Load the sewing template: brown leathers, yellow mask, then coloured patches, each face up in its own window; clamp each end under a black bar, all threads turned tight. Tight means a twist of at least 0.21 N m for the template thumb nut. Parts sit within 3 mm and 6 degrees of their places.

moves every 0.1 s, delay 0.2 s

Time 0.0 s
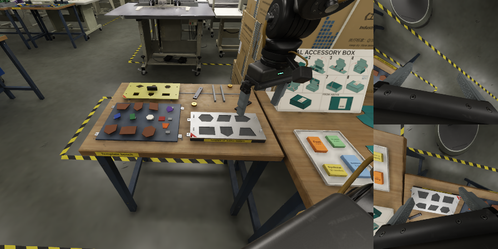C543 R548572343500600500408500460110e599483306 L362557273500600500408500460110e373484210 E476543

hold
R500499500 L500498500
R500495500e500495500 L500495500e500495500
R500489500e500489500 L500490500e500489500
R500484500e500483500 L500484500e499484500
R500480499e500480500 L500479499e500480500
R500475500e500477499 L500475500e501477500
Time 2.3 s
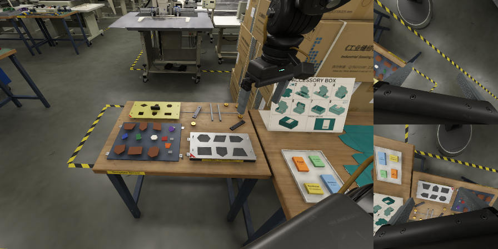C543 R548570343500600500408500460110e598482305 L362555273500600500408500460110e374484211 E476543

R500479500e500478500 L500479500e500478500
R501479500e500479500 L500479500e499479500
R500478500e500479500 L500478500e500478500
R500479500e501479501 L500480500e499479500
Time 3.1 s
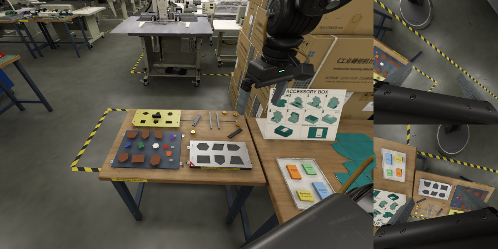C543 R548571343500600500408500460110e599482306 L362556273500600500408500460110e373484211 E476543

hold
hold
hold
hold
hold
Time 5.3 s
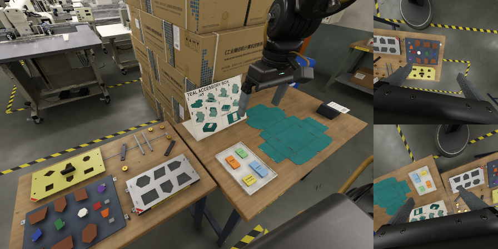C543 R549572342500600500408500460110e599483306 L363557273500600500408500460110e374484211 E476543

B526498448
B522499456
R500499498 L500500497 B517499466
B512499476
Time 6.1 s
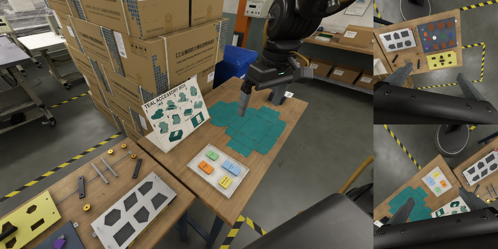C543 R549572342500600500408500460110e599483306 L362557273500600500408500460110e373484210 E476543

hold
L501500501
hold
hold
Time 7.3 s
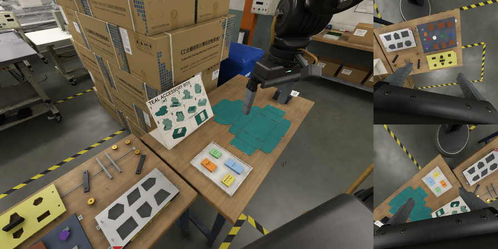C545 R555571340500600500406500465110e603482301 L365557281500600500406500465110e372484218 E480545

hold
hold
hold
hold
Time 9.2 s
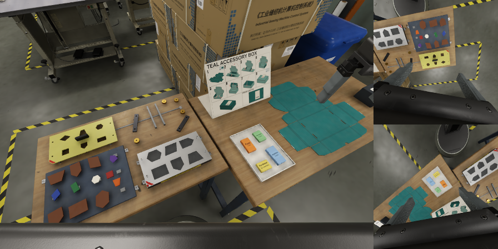C554 R589568316500600500400500500110e621479263 L373559319497600504400497497110e368484253 E500554

L463534469501500501500e478523471
L467540468500502500500e477527471
L472546468499504499500e477532473
L479550469499505499500e479534476
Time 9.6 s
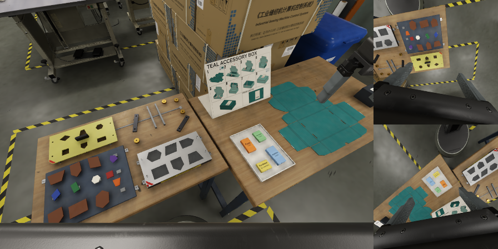C554 R589568316500600500400500500110e621479263 L358570308496600506400496496110e359492242 E500554

L486555470499507498500e479538478
L494558472498509497500e480541482
L503560476498511497500e482543488
L511561479498513497500e484545493
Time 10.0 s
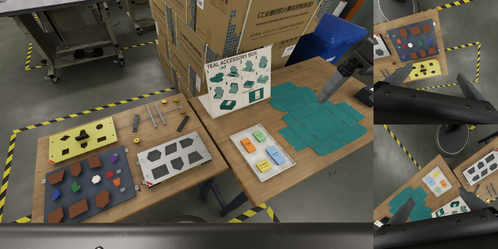C554 R589568316500600500400500500110e621479263 L349590295499600506400499503110e350506231 E500554

L519560483498515496500e485546497
L526558487498517496500e487546504
L532556490499519496500e489545507
L535551493499520497500e491542512
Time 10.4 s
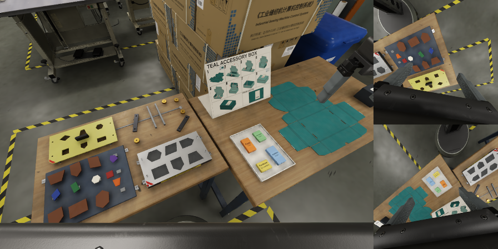C554 R589568316500600500400500500110e621479263 L352614286505600503402504521110e343524227 E500554

L537546495500522498500e494539517
L539540497500523498500e496536522
L539535499501524498500e498531525
L537530500501524499500e500527527
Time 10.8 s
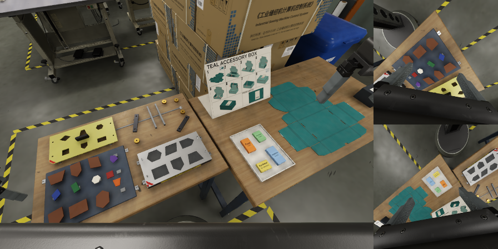C554 R589568316500600500400500500110e621479263 L366636283510600500412509547110e340542232 E500554

L534525500501524500500
L531521499502524501500
L526516500502522501500e503517526
L522512500502521502500e503510527
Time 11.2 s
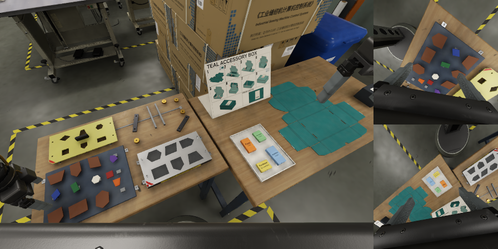C554 R589568316500600500400500500110e621479263 L381648283510599497433509574110e339553243 E500554

L519509501502520502500e504504528
L515507500502519503500e504501526
L512505499502517503500e506500524
L508503499502516503500e505500519
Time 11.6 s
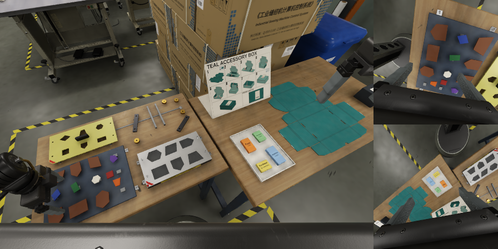C554 R589568316500600500400500500110e621479263 L390654284507600498458505591110e341558253 E500554

L506502499501513502500e504500515
L504501500501511502500e505499514
L503501500501509502500e504497513
L502500500501507502500
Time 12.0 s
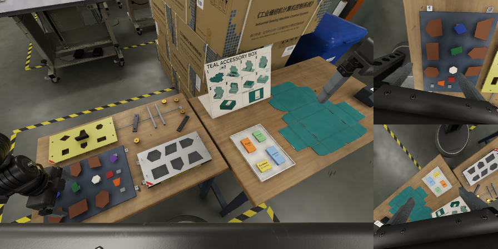C554 R589568316500600500400500500110e621479263 L394655283503600499479502598110e342558261 E500554

L501500500500505501500
hold
hold
L498506497500496500492
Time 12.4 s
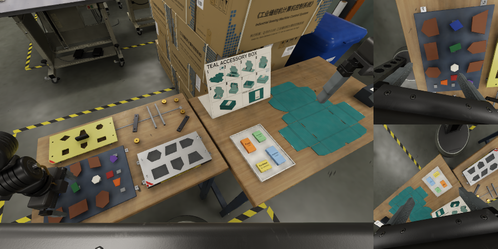C554 R589568316500600500400500500110e621479263 L395656283500600500490500599110e343558265 E500554

L496513495500491501471
L493523491500484501500
L491531489501479500461
L489536488501477500500
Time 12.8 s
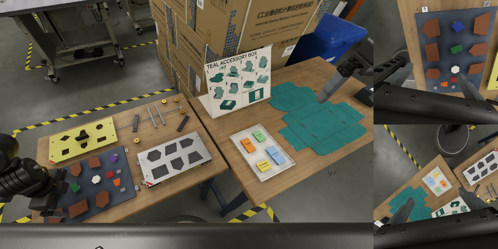C554 R589568316500600500400500500110e621479263 L394658283500600500485500599100e343559265 E500554

L490534489501479500489
L495527493500486500500
L498519497500493500500
L501509501
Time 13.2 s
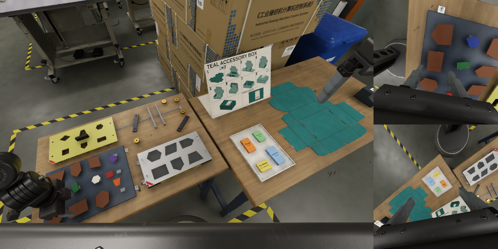C554 R589568316500600500400500500110e621479263 L390671278500600500457500590061e343564262 E500554

hold
hold
hold
L500508499
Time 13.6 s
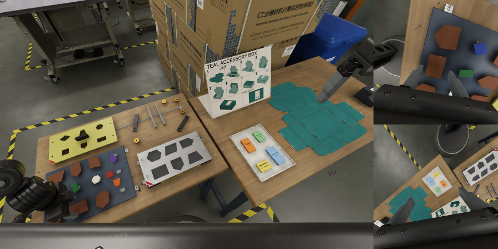C554 R589568316500600500400500500110e621479263 L390677278499600500451500587061e344566263 E500554

L501516499
L501519500
L501515501
L500509500
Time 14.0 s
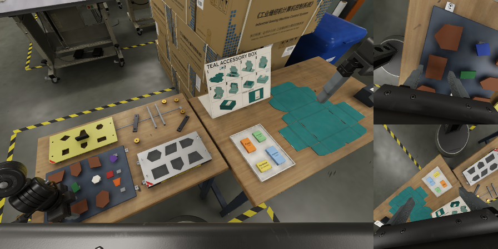C554 R589568316500600500400500500110e621479263 L390680278499600500451500587061e344568264 E500554

hold
hold
L500500500500500500482
hold
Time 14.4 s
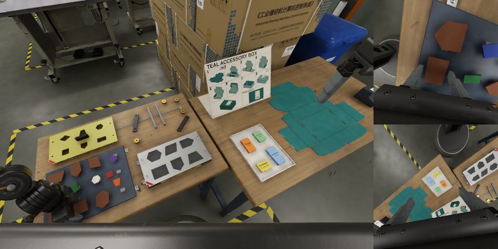C554 R589568316500600500400500500110e621479263 L390684277500600500451500587061e345570266 E500554

hold
hold
hold
hold
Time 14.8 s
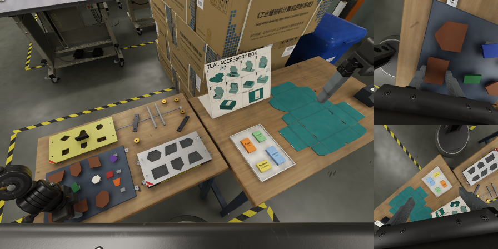C554 R589568316500600500400500500110e621479263 L390684277499600500451500587047e345570266 E500554

L500491500
L503484501
L519483509
L537488517500501500500
L551491524500502500500
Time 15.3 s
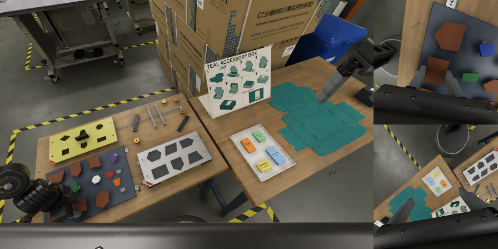C554 R589568316500600500400500500110e621479263 L390681278500600500452500587047e345569265 E500554

L557494528
L560495530500502500500e550516571
L560495528e557511569
L560494527500502500500
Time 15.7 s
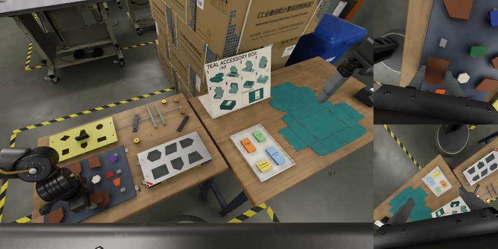C554 R589568316500600500400500500110e621479263 L408677286500600501453499588047e355574284 E500554

L559495527
L559495528500501500500
L560496529500501500500
L560497529500502500500e562499532
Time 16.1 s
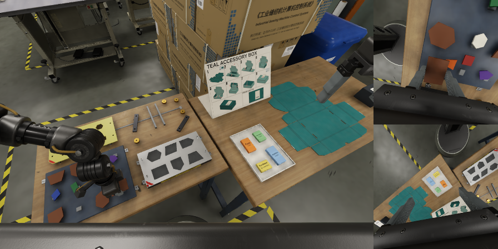C554 R589568316500600500400500500110e621479263 L432675298500600500455500589047e378578309 E500554

L558500528e559498526
L552505525
L545512520500501499500
L528516512
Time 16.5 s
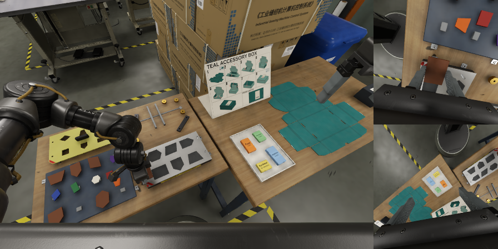C554 R589568316500600500400500500110e621479263 L456674309499600500457500590047e403578323 E500554

L511517506
L501511502501501500500
L499505500
hold
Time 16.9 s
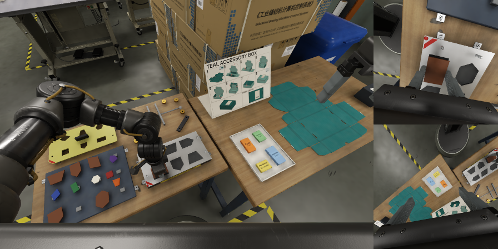C554 R589568316500600500400500500110e620479263 L468679315500600500458500591047e415582325 E500554

hold
hold
L500502500
L499505499500500500510
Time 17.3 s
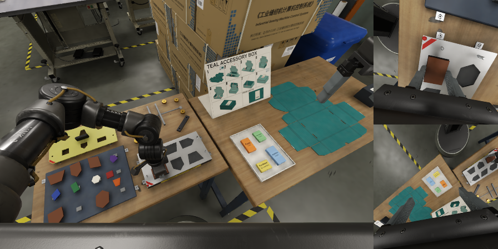C554 R589568316500600500400500500110e621479263 L469681315500600501459499591047e415583324 E500554

L499504499500500500509
hold
L500500500
hold
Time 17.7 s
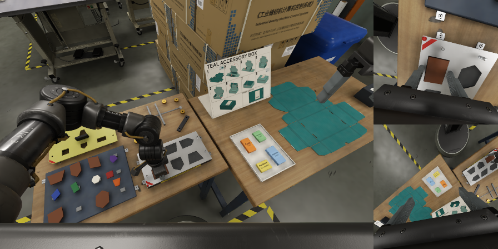C554 R589568316500600500400500500110e621479263 L468682315500600500458499591057e416584324 E500554

hold
hold
L500493500
L498485499500501500503
L489477494500506500500
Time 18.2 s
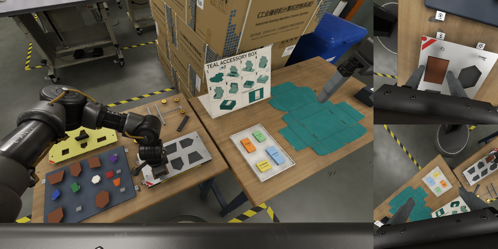C554 R589568316500600500400500500110e621479263 L468682315500600500458499591056e415584324 E500554

L477476488500510500506
L462483481500514500500e464483496
L451492476499516500503
L445498473499517500500
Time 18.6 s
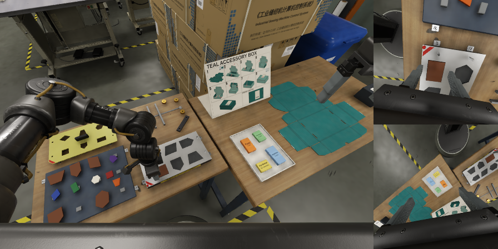C554 R589568316500600500400500500110e620479263 L462673312500600501467499594062e410579325 E500554

L444499472500516500503
L445499472500516500500
L445499472500516500503
L445499472499517500500e443491458
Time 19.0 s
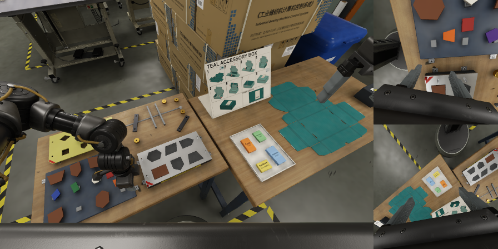C554 R589568316500600500400500500110e621479263 L441672301500600501490499599068e391576318 E500554

L447500473500517501503e445491454
L453502477500515500500
L461506480500513500500
L477510489500508500500
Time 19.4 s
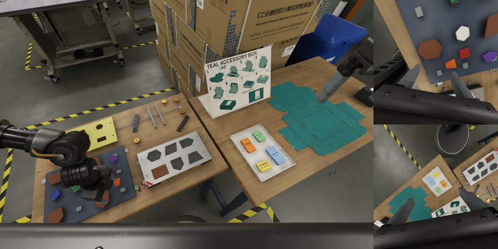C554 R589568316500600500400500500110e621479263 L420672290500600500513500599074e368573301 E500554

L492513496500504501500
L500510501
hold
hold
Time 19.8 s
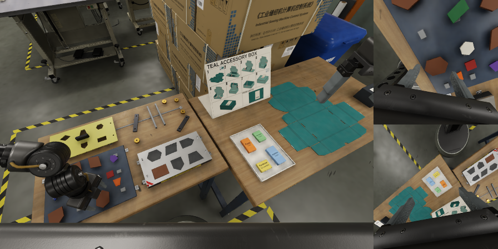C554 R589568316500600500400500500110e621479263 L412676286500600500523500597074e357574288 E500554

hold
hold
hold
L500508500
